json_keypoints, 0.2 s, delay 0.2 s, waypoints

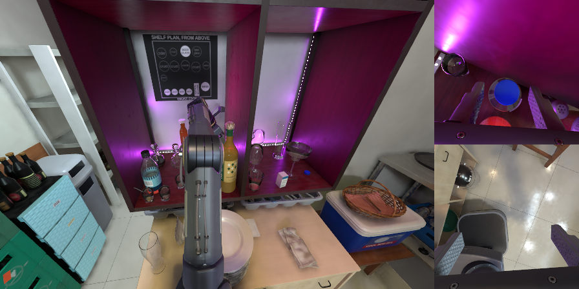R 334 -269 504, 17 -1 -99, 0 -100 1, 110. L 403 631 467, 52 -6 -85, -11 -99 0, 56. Base. Head 58 30. Camera 20 77 839, 46 73 -50, 84 -54 0
{"right": {"points": [313.5, -268.6, 622.7, 333.6, -204.2, 504.1, 333.9, -334.2, 504.8]}, "left": {"points": [340.4, 638.1, 568.9, 399.1, 593.2, 467.0, 407.7, 668.2, 467.0]}, "base": [0.0, 0.0, 0.000], "head": [1.005, 0.520]}

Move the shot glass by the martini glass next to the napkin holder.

{"right": {"points": [315.2, -268.4, 623.1, 333.8, -203.6, 504.4, 334.2, -333.6, 504.7]}, "left": {"points": [334.0, 646.8, 606.2, 391.4, 602.5, 503.4, 400.0, 677.5, 503.6]}, "base": [0.4, -0.2, 0.000], "head": [0.990, 0.515]}
